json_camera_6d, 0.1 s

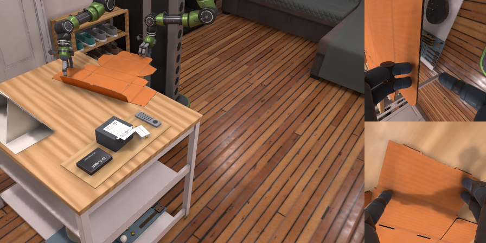R -626 -272 1919, -7 77 63, -9 -63 77, 110, tips 0 -63 146, 12 64 146, -12 64 146. L -238 -385 2144, -32 94 -9, 22 17 96, 36, tips 0 28 129, 12 -26 131, -12 -26 130. Base. Camera 1051, 6 -78 -63
{"right": {"position": [-0.626, -0.272, 1.919], "rotation": [-0.993, 0.007, -0.115, -0.093, -0.635, 0.767], "gripper": 0.110, "thumb": [0.000, -0.063, 0.146], "index": [0.012, 0.064, 0.146], "middle": [-0.012, 0.064, 0.146]}, "left": {"position": [-0.238, -0.385, 2.144], "rotation": [-0.920, -0.288, 0.267, 0.225, 0.170, 0.959], "gripper": 0.036, "thumb": [0.000, 0.028, 0.129], "index": [0.012, -0.026, 0.131], "middle": [-0.012, -0.026, 0.130]}, "base": [0.000, 0.000, 0.000]}

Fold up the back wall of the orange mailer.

{"right": {"position": [-0.626, -0.265, 1.929], "rotation": [-0.994, 0.010, -0.111, -0.092, -0.641, 0.762], "gripper": 0.107, "thumb": [0.000, -0.062, 0.146], "index": [0.012, 0.062, 0.147], "middle": [-0.012, 0.062, 0.147]}, "left": {"position": [-0.239, -0.384, 2.143], "rotation": [-0.920, -0.288, 0.267, 0.226, 0.168, 0.959], "gripper": 0.037, "thumb": [0.000, 0.027, 0.129], "index": [0.012, -0.026, 0.131], "middle": [-0.012, -0.026, 0.130]}, "base": [0.000, 0.000, 0.000]}
